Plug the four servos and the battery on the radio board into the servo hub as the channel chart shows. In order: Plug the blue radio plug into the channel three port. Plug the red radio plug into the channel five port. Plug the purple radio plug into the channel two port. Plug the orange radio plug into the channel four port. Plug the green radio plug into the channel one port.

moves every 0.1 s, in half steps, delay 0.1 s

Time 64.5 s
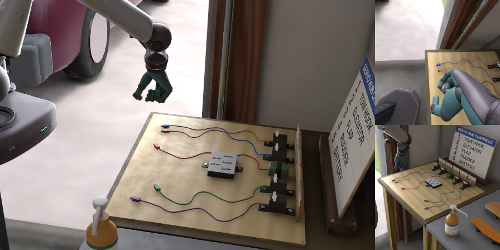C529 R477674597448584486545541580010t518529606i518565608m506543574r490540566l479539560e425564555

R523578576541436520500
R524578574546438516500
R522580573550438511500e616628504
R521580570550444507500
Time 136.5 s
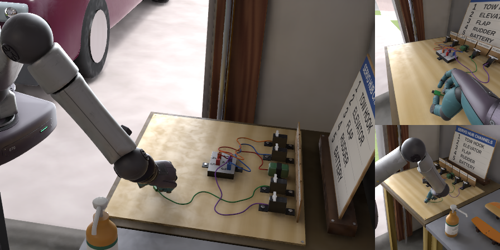C529 R487701533475585546588500548010t517529607i517566608m506544574r490540566l479539559e427587491

hold
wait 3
R509514504500502500500
R516530508
R517542511
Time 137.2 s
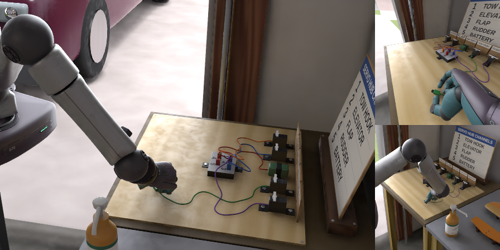C529 R488702533475585546588500548010t517529607i517566608m506544574r490540566l479539559e428589491

R510540507
R503528504
hold
hold
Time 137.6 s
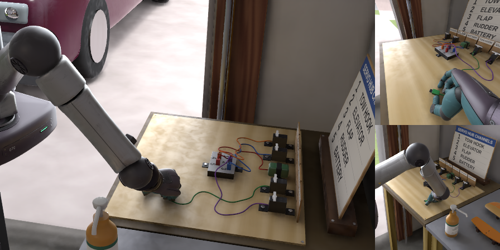C529 R490708534475585547588500548010t518529606i517565608m506544574r490540566l479539559e430593489

Rt500499500
hold
R497506501
Rt499504501i500495501
